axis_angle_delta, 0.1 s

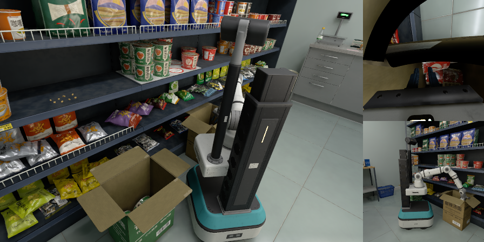R 707 -124 345, 28 22 -93, -74 -57 -36, 22. Base. Camera -870 520 1330, 84 -17 -52, -16 -98 8

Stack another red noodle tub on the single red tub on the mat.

position: 0.2 0.4 -0.7
base: 0.0 0.0 0.0
